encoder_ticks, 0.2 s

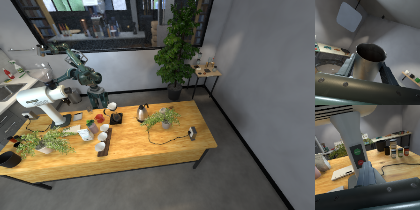R joints 60 54 -76 125 -12 -48 -97, 545 -125 242, 93 35 -8, 35 -94 1, 0. L joints 136 19 -45 66 55 -77 -132, 442 122 874, 94 -32 13, -35 -88 33, 57. Torso joints 497. Base. Camera 1212 1520 1274, -68 -21 -70, -29 96 0
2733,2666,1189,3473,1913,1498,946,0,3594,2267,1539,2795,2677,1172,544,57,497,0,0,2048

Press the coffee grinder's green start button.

2733,2667,1189,3473,1912,1498,946,0,3580,2205,1547,2704,2623,1255,651,47,497,0,0,2048
